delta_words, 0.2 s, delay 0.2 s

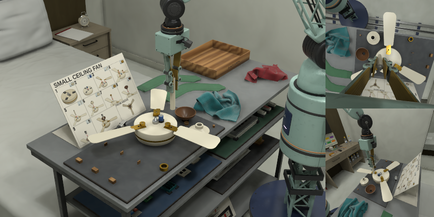R 41 832 1586, 2 100 1, -65 1 -76, 21. Base. Camera 1885, 0 51 86, 100 0 0

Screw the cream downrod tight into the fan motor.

R left 61 down 5 near 17 ccw 31 tipleft 1 close 12 B500500500
